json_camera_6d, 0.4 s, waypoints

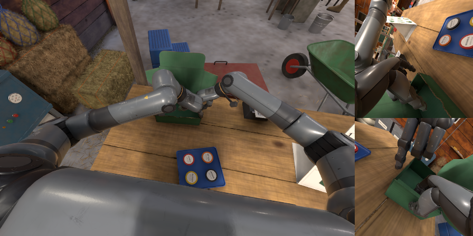R 119 -52 712, -8 49 87, -99 -11 -3, 3, tips 18 37 121, 24 57 123, 6 57 122, -14 43 56. L 61 -31 614, 3 20 98, -97 -21 7, 59, tips 17 5 124, 28 -96 126, 6 -44 75, -13 -41 66. Base. Head 9 59. Camera 635, 0 -52 -86
{"right": {"position": [0.119, -0.052, 0.712], "rotation": [-0.081, 0.865, -0.495, -0.993, -0.110, -0.030], "gripper": 0.003, "thumb": [0.018, 0.037, 0.121], "index": [0.024, 0.057, 0.123], "middle": [0.006, 0.057, 0.122], "ring": [-0.014, 0.043, 0.056]}, "left": {"position": [0.061, -0.031, 0.614], "rotation": [-0.222, 0.956, -0.190, -0.975, -0.211, 0.074], "gripper": 0.059, "thumb": [0.017, 0.005, 0.124], "index": [0.028, -0.096, 0.126], "middle": [0.006, -0.044, 0.075], "ring": [-0.013, -0.041, 0.066]}, "base": [0.000, 0.000, 0.000], "head": [0.153, 1.030]}

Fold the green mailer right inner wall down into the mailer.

{"right": {"position": [0.120, -0.044, 0.724], "rotation": [-0.089, 0.850, -0.519, -0.992, -0.122, -0.030], "gripper": 0.000, "thumb": [0.021, 0.062, 0.110], "index": [0.023, 0.047, 0.119], "middle": [0.006, 0.049, 0.118], "ring": [-0.014, 0.043, 0.057]}, "left": {"position": [0.091, -0.026, 0.633], "rotation": [-0.222, 0.956, -0.192, -0.975, -0.211, 0.077], "gripper": 0.054, "thumb": [0.017, 0.001, 0.124], "index": [0.028, -0.094, 0.125], "middle": [0.006, -0.044, 0.075], "ring": [-0.013, -0.040, 0.066]}, "base": [0.000, 0.000, 0.000], "head": [0.153, 1.030]}
